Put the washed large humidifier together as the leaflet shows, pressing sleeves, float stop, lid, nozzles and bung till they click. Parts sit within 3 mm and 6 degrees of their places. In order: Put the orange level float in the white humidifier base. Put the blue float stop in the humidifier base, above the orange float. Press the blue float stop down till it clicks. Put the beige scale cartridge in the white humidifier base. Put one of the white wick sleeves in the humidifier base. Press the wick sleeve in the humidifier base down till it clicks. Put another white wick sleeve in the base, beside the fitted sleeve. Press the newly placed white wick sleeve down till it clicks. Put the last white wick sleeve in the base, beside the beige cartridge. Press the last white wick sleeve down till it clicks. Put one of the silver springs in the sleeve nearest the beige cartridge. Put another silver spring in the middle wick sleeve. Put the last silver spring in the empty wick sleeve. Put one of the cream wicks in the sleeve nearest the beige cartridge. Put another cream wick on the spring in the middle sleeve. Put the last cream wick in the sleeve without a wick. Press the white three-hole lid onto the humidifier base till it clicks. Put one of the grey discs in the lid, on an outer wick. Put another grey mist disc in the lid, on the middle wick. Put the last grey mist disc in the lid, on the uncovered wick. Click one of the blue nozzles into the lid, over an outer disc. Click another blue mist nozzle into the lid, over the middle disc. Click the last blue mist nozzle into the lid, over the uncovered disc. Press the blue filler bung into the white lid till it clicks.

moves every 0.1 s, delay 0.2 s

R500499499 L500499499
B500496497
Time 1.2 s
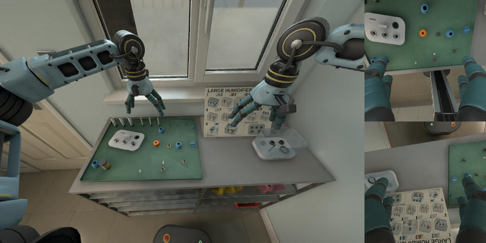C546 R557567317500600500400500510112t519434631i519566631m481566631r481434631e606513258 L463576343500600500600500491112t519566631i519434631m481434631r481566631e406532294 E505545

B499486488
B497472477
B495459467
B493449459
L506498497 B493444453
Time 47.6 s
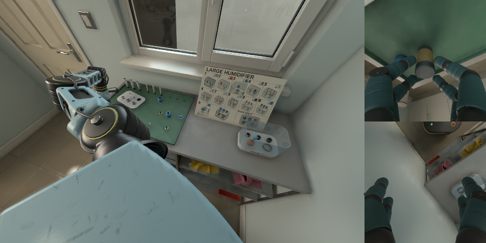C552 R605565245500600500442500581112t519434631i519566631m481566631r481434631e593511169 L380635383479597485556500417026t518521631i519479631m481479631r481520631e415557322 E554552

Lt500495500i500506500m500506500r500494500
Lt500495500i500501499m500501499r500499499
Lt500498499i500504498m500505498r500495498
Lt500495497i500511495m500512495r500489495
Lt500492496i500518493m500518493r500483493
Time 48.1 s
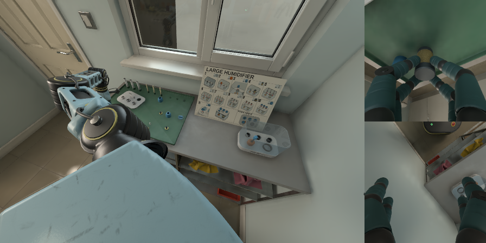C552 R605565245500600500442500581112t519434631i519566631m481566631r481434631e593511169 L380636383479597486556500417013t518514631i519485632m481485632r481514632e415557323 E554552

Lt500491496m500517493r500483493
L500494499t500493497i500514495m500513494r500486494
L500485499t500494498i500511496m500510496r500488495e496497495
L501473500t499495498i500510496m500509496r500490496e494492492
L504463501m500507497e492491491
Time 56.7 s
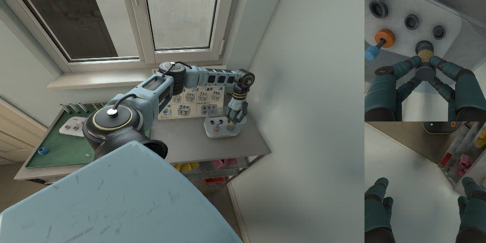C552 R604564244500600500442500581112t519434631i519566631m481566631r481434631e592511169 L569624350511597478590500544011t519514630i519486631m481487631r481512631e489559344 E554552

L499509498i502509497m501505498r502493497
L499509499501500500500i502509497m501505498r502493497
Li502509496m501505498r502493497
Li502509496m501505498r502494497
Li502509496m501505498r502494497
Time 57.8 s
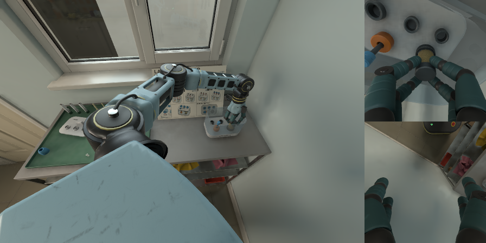C552 R604564244500600500442500581112t519434631i519566631m481566631r481434631e592511169 L569629349509598481590500544011t519514630i519486631m481487631r481513631e490560344 E554552

L499497499t500504500i500496500m500496500r500504500
L499492499t500507500i500493500m500492500r500508500
L499485499t499508500i500493500m500492500r500509500
L499474499t499504500i500496500r500506500
L500462499r500502500
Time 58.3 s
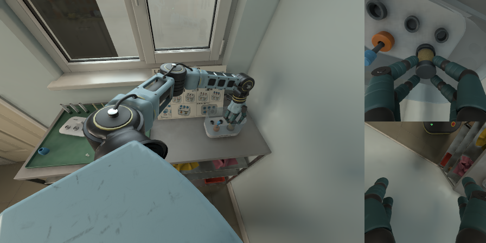C552 R604564244500600500442500581112t519434631i519566631m481566631r481434631e592511169 L569627349509598481590500544023t519520631i519481631m481482631r481519631e490560344 E554552

L499456499m500499500
L499457499e500481502
L499465499
L499474499
L499483499
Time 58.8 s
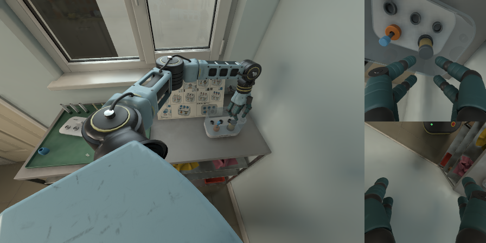C552 R604564244500600500442500581112t519434631i519566631m481566631r481434631e592511169 L569612349510598481590500544028t518523631i519478631m481478631r481522631e488554345 E554552

hold
hold
hold
hold
B499501504
B497502515
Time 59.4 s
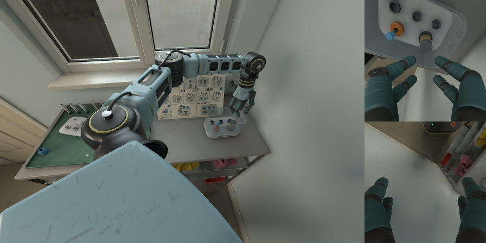C552 R604564244500600500442500581112t519434631i519566631m481566631r481434631e592511169 L569607349509598481590500544028t518523631i519478631m481478631r481522631e488551345 E554552

B494504532
B491507549
B489509561
B487510568
B486510571
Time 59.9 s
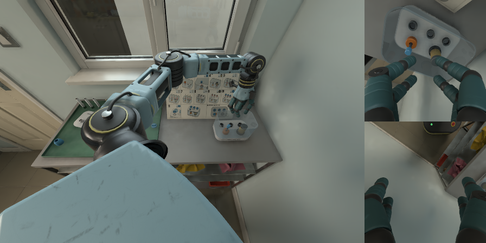C552 R604564244499600500442499581112t519434631i519566631m481566631r481434631e591511166 L568607349509598481590500544028t518523631i519478631m481478631r481522631e491551346 E554552

B487509569
L500499498 B489508561
B491507549
B493505534
B497502517
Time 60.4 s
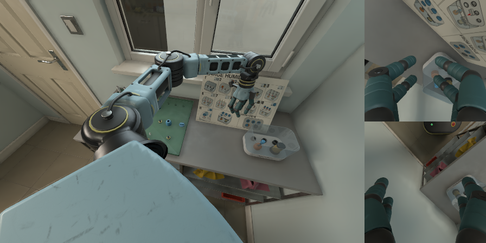C552 R604564244500600500442500581112t519434631i519566631m481566631r481434631e593511166 L569607349509598480590500544028t518523631i519478631m481478631r481522631e492551345 E554552

hold
hold
hold
hold
hold
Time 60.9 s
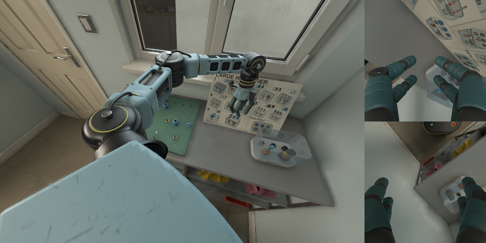C552 R604564245499600500442500581112t519434631i519566631m481566631r481434631e592511169 L569607349509598481590500544028t518523631i519478631m481478631r481522631e488551345 E554552

hold
hold
hold
L486500499500502500500t500498500i500503500m500503500r500496500
L472500499500504500500t500496500i500505500m500504500r500495500
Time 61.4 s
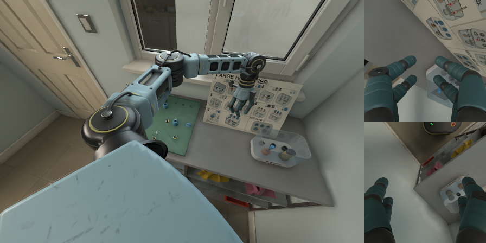C552 R604564244500600500442500581112t519434631i519566631m481566631r481434631e592511169 L569607349509598481590500544028t518523631i519478631m481478631r481522631e488551345 E554552

L458501499499505499500m500504500r500495500
L451501498499507499500t500496500i500505500m500504500r500495500
L442501498498508500500t500496500i500505500m500504500r500495500
L435501498498509500500i500505500m500504500r500495500
L429502498498510500500t500496500i500505500m500504500r500495500
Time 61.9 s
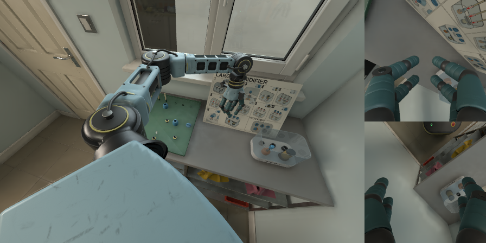C552 R604564244500600500442500581112t519434631i519566631m481566631r481434631e592511168 L556608349509598480592499538018t518518631i519484631m481483631r481516631e477551348 E554552

L427502498498511500500t500496500i500505500m500504500r500495500
L425502498497511500500i500505500m500504500r500495500
L425502498497511501500t500496500i500505500m500504500r500495500
L425502498497511501500t500496500i500505500m500504500r500495500
L426502498498511501500t500496500i500504500m500504500r500496500
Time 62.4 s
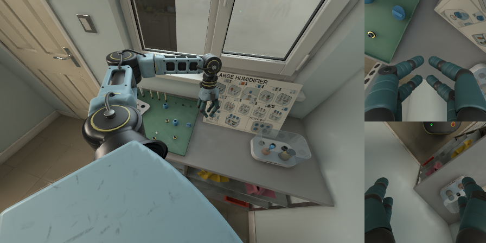C552 R604564244499600500442500581112t519434631i519566631m481566631r481434631e593511169 L527608349507597476597499525005t518512631i519491631m481488631r481509631e451551346 E554552

L426502498498511501500t500496500i500503500m500504500r500497500
L426502498498511501500t501496500m500505500
L426502498497511500500t501496500e453492463
L426502498497510500500t500497499i500506498m500505498r500494498e457495460
L426502498498510501500t500497498i500507497m500506497r500493497
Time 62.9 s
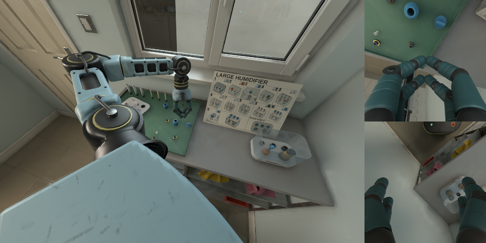C552 R605564245500600500442500581112t519434631i519566631m481566631r481434631e593511169 L497610349503596473600500510000t519507631i519494632m481492632r481506632e427547335 E554552

L426502498498510501500t500497498r500493497
L426502498498511501500i500507497
L426502498498511501500
L426502499498511501500e480493462
L425502498498511501500t500497499i500506497r500494497e483494463
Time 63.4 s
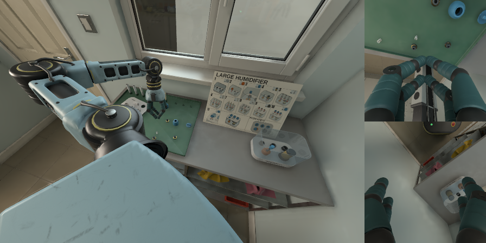C552 R605564245500600500442500581112t519434631i519566631m481566631r481434631e593511169 L466611348499595470600499495000t519507631i519495631m481493631r481505632e411544317 E554552

L425502499498511501500m500505498e486496466
L425503498498511501500
L426503498498511501500i500505498
L427506497499511502500t500497499
L433516493499509502500r500495498e495498480
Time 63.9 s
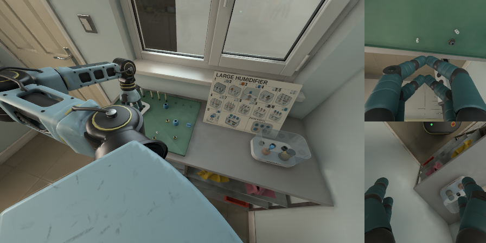C552 R605564245500600500442500581112t519434631i519566631m481566631r481434631e593511169 L436612348495595468598499480000t519507631i519495631m481493631r481505631e404542302 E554552

L441528488499507502500
L458539484500505501500t500498499m500504498
L474544482
L487538484i500505497r500495497
L493528488e499508498
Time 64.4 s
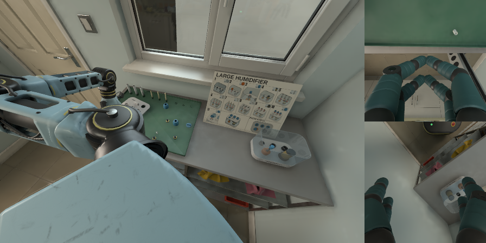C552 R605564245500600500442500581112t519434631i519566631m481566631r481434631e593511169 L412622345490594467595499470000t519508631i519495631m481493631r481505631e402541295 E554552

L497516492i500504498
Li500504498r500496498
Lm500504498
hold
hold
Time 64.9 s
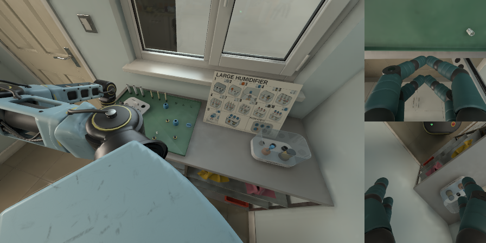C552 R605564245500600500442500581112t519434631i519566631m481566631r481434631e593511169 L409632341490594468595500469000t519508631i519495631m481493631r481505631e401543293 E554552

L500510499
L500519499
L500525499t500498499i500504498r500496498
L500524499500500500500m500503498
L500521500e501510507
L500517499
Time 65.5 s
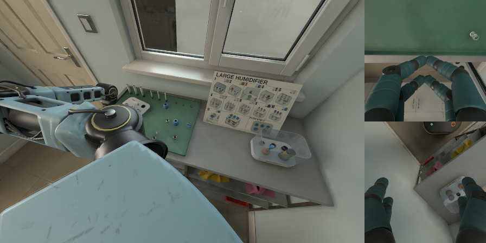C552 R605564245500600500442500581112t519434631i519566631m481566631r481434631e593511169 L409637341490594467595500469000t519508631i519495631m481493631r481506631e401545295 E554552

L499512495
L499507491
L498503487
L498501485e499491494
L498500484r500497498e499488494
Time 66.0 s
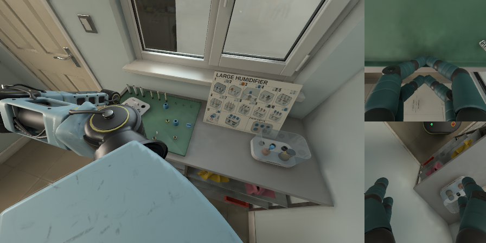C552 R605565245500600500442500581112t519434631i519566631m481566631r481434631e593511169 L409644340490594467595500469000t519508631i519495631m481492630r481505631e402548297 E554552

L498499484t500499499e500486497
L498499484t500496498i500507497m500507497r500493497e500487496
L498498484t500495498i500508496m500508497r500492497e500488496
L498494488e501486498
L499489494r500492497e502485501
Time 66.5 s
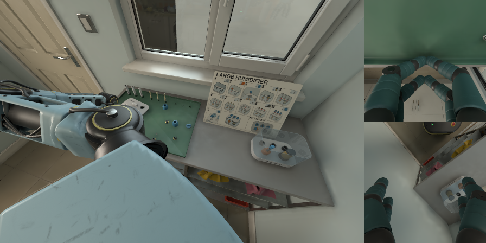C552 R605564245500600500442500581112t519434631i519566631m481566631r481434631e593511169 L408644335490594468595500469000t519508630i519495631m481493630r481505630e401543295 E554552

L500483501t500495498i500508497m500508497e503482503
L502477506e504480504
L505465513m500509497r500491497
L507455519
L507449521t500494498i500509496r500491496
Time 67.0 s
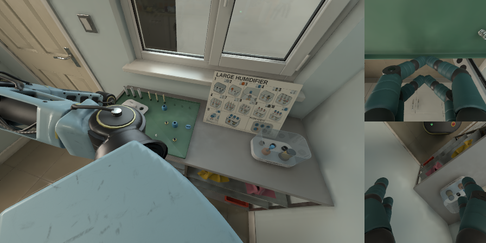C552 R605564245500600500442500581112t519434631i519566631m481566631r481434631e593511169 L408639333489594468595500469000t519507630i519495631m481493630r481505631e402537295 E554552

L507451521
L506460516e502492499
L504471512
L502483506t500497499i500506498m500506498r500494498
Li500505498m500505498r500495498
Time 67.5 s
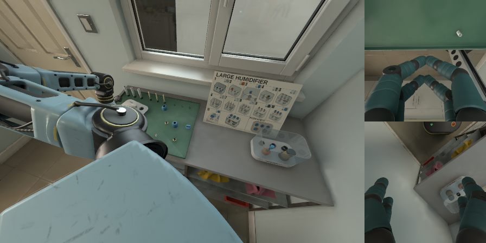C552 R605564245500600500442500581112t519434631i519566631m481566631r481434631e593511169 L411621341489594468595500469000t519507631i519495631m481493631r481505631e404530295 E554552

hold
Lt500497499
hold
Lt500498499i500505498
L500499500500497500500t500500499i500502498m500502498r500498498
L501499503500493500500t500510500i500490500m500491500r500510500
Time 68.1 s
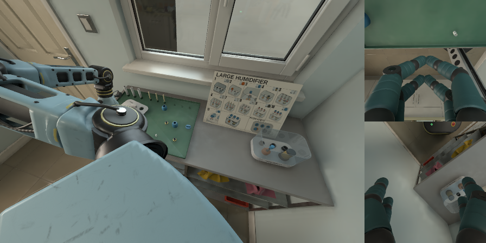C552 R605564245500600500442500581112t519434631i519566631m481566631r481434631e593511169 L412617343490594467595500469000t519508631i519495631m481493631r481505632e404529295 E554552

L502498507500489500500t500521500i500477500m500479500r500523500
L503498509500487500500t500522500i500474500m500477500r500526500
L503498511500484500500t500515500i500481500
L503498512501480500500t500506500r500509499
L504498514501477500500
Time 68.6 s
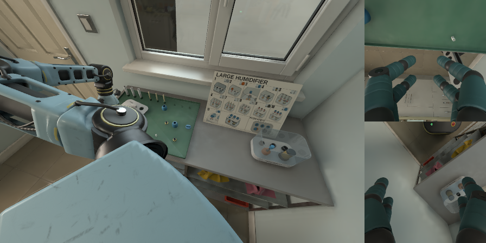C552 R605564245500600500442500581112t519434631i519566631m481566631r481434631e593511169 L412616346494594466598500481038t519529631i519474631m481474631r481526632e404530297 E554552

L504497516501476500500i500499500m500499500e501508510
L505497517500476500500t500499500e501509510
L505497517500476500500m500501500
L505498517500475500500
L504498517501475500500
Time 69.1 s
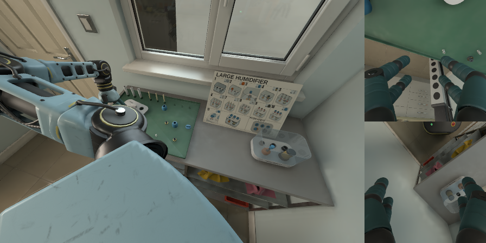C552 R605564245500600500442500581112t519434631i519566631m481566631r481434631e593511169 L415615352505594466599500514047t519531631i519468631m481468631r481531631e405532301 E554552

L504497517501475500500
L504497517501476500500
L504497517501476500500
L504497517501476501500
L504497517500475501500
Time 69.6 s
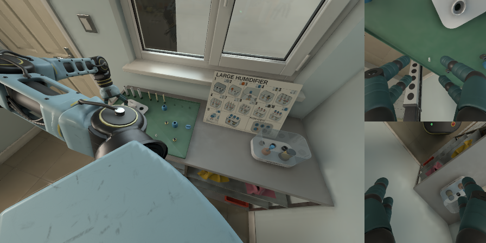C552 R605564245500600500442500581112t519434631i519566631m481566631r481434631e593511169 L417615360517594470588500548046t519531631i519468631m481469631r481532631e406535305 E554552

L504497518500475500500
L504497518500475500500e502505506
L504497518501476500500e501506505
L503497518501476500500
L504497518501476500500
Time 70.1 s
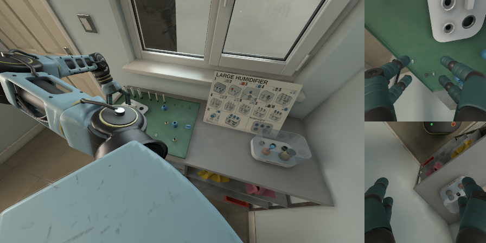C552 R605564245500600500442500581112t519434631i519566631m481566631r481434631e593511169 L419614368525594477565501576046t519531631i519468631m481469631r481532631e407536308 E554552

L503497519501475500500
L503498519501475500500
L502497519500475500500
L503497518500475500500
L503497519500475501500
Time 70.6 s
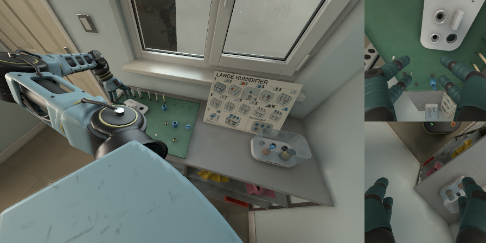C552 R605564245500600500442500581112t519434631i519566631m481566631r481434631e593511169 L420613377531594488535500594046t519531631i519468631m481469631r481532631e408537311 E554552

L502497519501476501500
L502497519501476500500
L502497518501476500500
L502497519501475500500e502500504
L501497519500475500500e502502504
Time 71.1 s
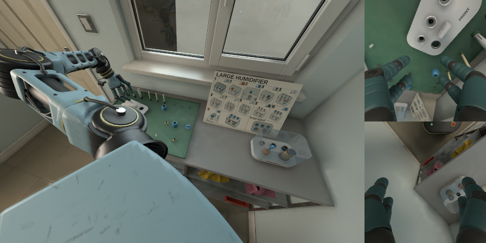C552 R605564245500600500442500581112t519434631i519566631m481566631r481434631e593511169 L421612386533594500500500600046t519531631i519468631m481469631r481532631e409536313 E554552

L501497519500475500500
L501498519500475500500
L501498519501475501500
L501498518501476501500
L501498518501476500500
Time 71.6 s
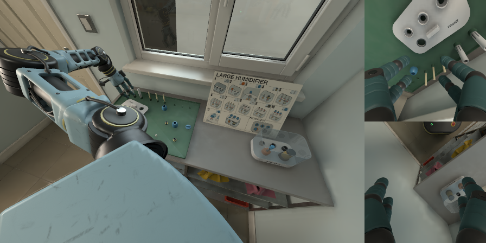C552 R605564245500600500442500581112t519434631i519566631m481566631r481434631e593511169 L422612394531594511465501594046t519531631i519468631m481469631r481532631e411537315 E554552

L500498518501476500500
L500498519500475500500
L500499518500475500500
L500499519500475500500
L500499518501475500500
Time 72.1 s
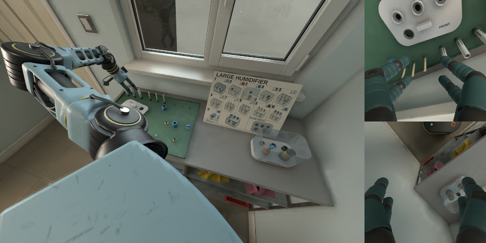C552 R605564245500600500442500581112t519434631i519566631m481566631r481434631e593511169 L422611403525595521434501575046t519531631i519468631m481469631r481532631e413535318 E554552

L500499518501476501500
L500499517501476501500
L501502522500480500500
L503506531500487500500
L505510533
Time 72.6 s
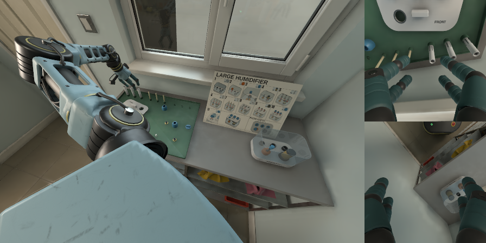C552 R605564245500600500442500581112t519434631i519566631m481566631r481434631e593511169 L422611411515595528412500548046t519531631i519468631m481469631r481532631e416534322 E554552

L505513527
L504512516
hold
hold
hold
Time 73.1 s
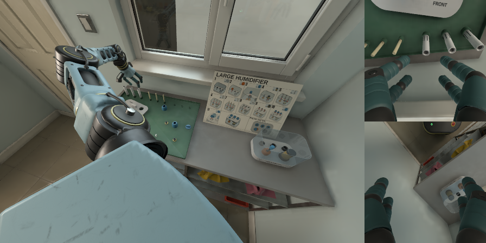C552 R605564244500600500442500581112t519434631i519566631m481566631r481434631e593511168 L424616422514595529409501541046t519531631i519468631m481469631r481532631e424543332 E554552

hold
hold
L502508504t500495500i500505500m500505500r500495500
L503516508
L504524510501500500500t500495500i500505500m500505500
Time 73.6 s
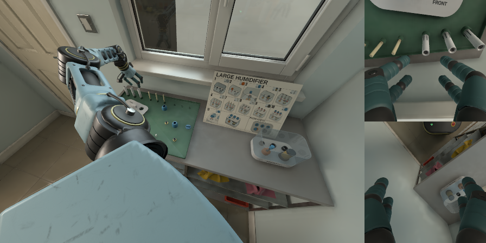C552 R605564245500600500442500581112t519434631i519566631m481566631r481434631e593511169 L424616422513595529409500541046t519531631i519468631m481469631r481531631e425543333 E554552

L504526509t500495500i500505500m500505500r500495500
L502523506t500495500i500506500m500505500r500495500
L501517502t500495500i500506500m500505500r500495500
L500510500t500495500i500506500m500505500r500495500
Lt500495500i500506500m500505500r500495500
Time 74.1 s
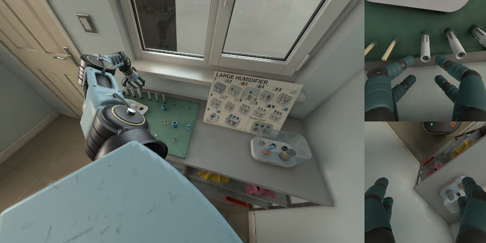C552 R605564245500600500442500581112t519434631i519566631m481566631r481434631e593511168 L425626426514595530409500541029t519522631i519476631m481477631r481524631e431551337 E554552

L500502498t500495500i500506500m500505500r500495500
L500501498t500495500i500506500m500505500r500495500
Lt500495500i500506500m500505500r500496500
Lt500495500i500506500m500505500r500495500
Lt500501500i500500499m500505500r500496500
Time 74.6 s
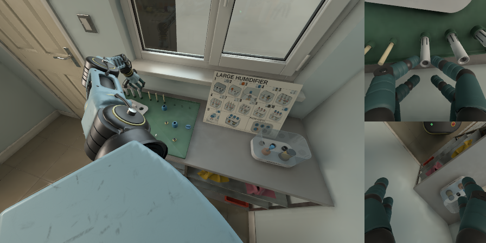C552 R605564245500600500442500581112t519434631i519566631m481566631r481434631e593511169 L425628426513594530409500541014t519515631i519485631m481484631r481517631e433553338 E554552

Li500500499m500505500r500496500
Lt500501499m500505500r500496500
Lm500505500r500496500
Lm500505500r500496500
Lm500504500r500495500
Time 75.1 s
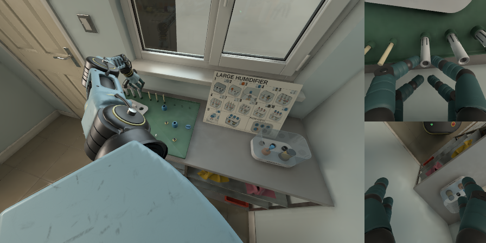C552 R605564245500600500442500581112t519434631i519566631m481566631r481434631e593511169 L425628426513594530409500541014t519515631i519485631m481491631r481511631e433553338 E554552

hold
Li500502499r500499499
Lt500496499i500507498m500507497r500495497
Lt500493498i500512496m500511494r500490495
Lt500492497i500513495m500513493r500488494
